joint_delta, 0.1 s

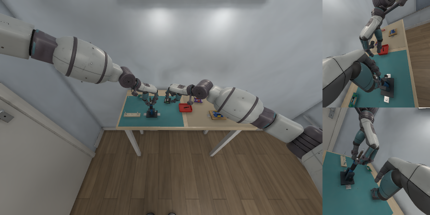R joints 72 47 -62 105 63 -35 0, 743 -67 911, 22 26 -94, 60 72 35, 11, tips 21 36 153, 23 80 155, 9 54 93. L joints 135 33 -140 105 102 -14 1, 700 68 917, -1 1 -100, -53 85 1, 13, tips 21 -38 153, 33 -69 154, 9 -75 154. Torso joints 482. Base. Head 0 49. Camera 192 -2 1442, 66 0 -75, 0 -100 0

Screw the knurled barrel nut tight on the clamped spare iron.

R500501500499503501498501t500500500i499500500m500500499 L451536574482555441373487t498488496i499503499m500505498 B500500500
